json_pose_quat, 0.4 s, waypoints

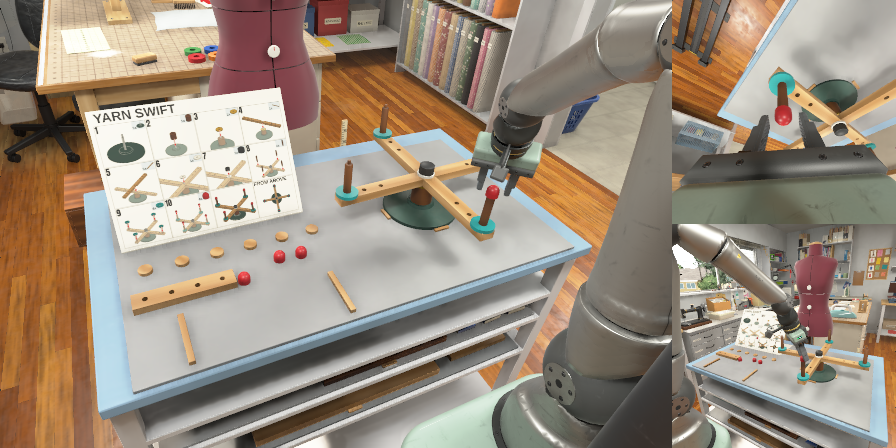R 441 -187 211, 26 -25 -93, 70 71 0, 42. Base. Camera -119 446 714, 70 -36 -62, -42 -91 5
{"arm": {"position": [0.441, -0.187, 0.211], "rotation": [0.171, 0.374, 0.909, -0.068], "gripper": 0.042}, "base": [0.000, 0.000, 0.000]}

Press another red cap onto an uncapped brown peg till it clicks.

{"arm": {"position": [0.454, -0.140, 0.227], "rotation": [0.179, 0.240, 0.953, -0.043]}}
